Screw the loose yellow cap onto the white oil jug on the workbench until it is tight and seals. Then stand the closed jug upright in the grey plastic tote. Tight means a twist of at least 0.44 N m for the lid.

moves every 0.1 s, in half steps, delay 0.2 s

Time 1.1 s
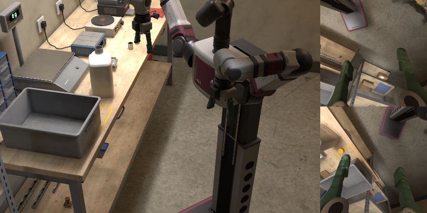C537 R480736678500600500551500414100e505690732 L549736551500600500551500414100e609684553

hold
R500494500 L500494500
R500482500e500482500 L500482500e500482500
R500466500e498466501 L500466500e499466498
R500454500e502456499 L500454500e501456502
R500452500e505454497 L501450502e500456504
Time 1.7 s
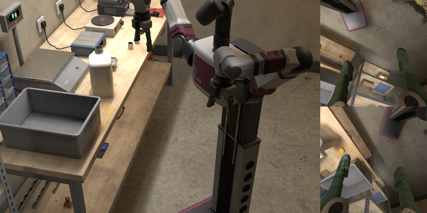C537 R480730678500600500551500414100e506685732 L549731551500600500551500414100e609680553

R502456499e502458499 L501456502e501458502
R500460500e500460500 L500460500e500460500
R500460500e500460500 L499460498e500460500
R500466500e496464502 L499466498e500462496
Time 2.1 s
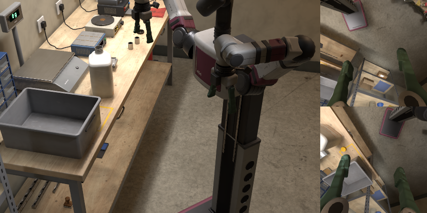C537 R481722678500600500551500414100e506676731 L549722551500600500551500414100e608671554

R500480500e492474506 L500480500e501472493
hold
hold
L500500500
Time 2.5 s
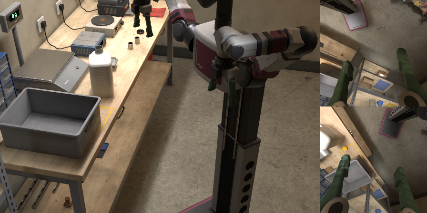C537 R481717678500600500551500414100e505670732 L549717551500600500551500414100e609665553

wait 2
R498500501
R490504502499502503500
R477510507500506504500
R459516512499512507500
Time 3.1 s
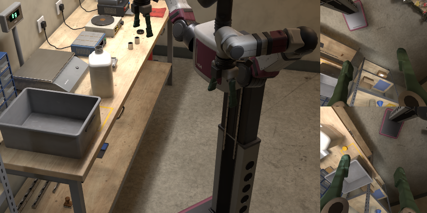C537 R480717678499600499550500413100e505671732 L549717551500600500551500414100e609665553

R444526517498518510500
R430536520496522511500
R416546524495528513500
R407558528494534516500
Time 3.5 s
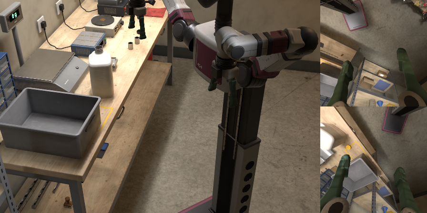C537 R470722681494600498541501409100e498678735 L549717551500600500551500414100e609665553

R402570530495540518500
R400580531496546515500
R403592534496550515500
R409606536496554515500
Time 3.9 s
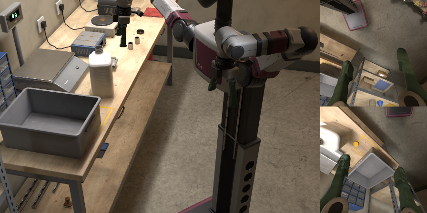C537 R449736687483598497514500401100e486698739 L549717551500600500551500414100e609665553

R419616535497556512500
R433622536501556511500
R449626537502556508500
R465626534503554507500
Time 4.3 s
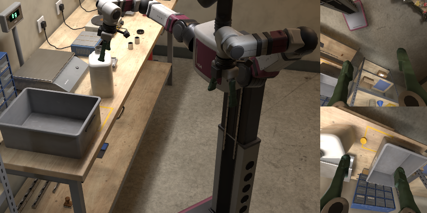C537 R431760695475597503474496404100e480722738 L549717551500600500551500414100e609665553

R481620531505548506500
R495610527506544504500
R505598520508538503500
R509584515507530501500
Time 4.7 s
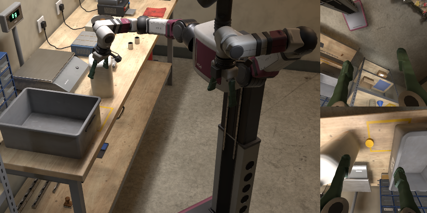C537 R424788703475596516439497421100e481743734 L548717551500600500551500414100e609665553

R510566513505524502500
R511546508505518502500
R509528505504510500500
hold
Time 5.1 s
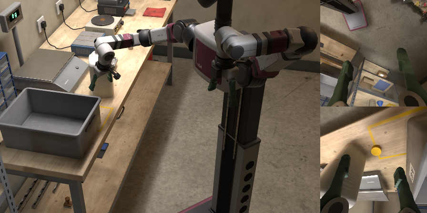C537 R426805706479594525423500436100e484754729 L549717551500600500551500414100e609665553

hold
hold
R500500500
R498502501500500500485
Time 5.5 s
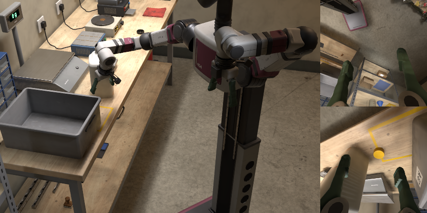C537 R426807706480594527421501438100e484755729 L549717551500600500551500414100e609665553

R489510501
R475522498498500501464
R465538501
R459552506
R467556509499500503500
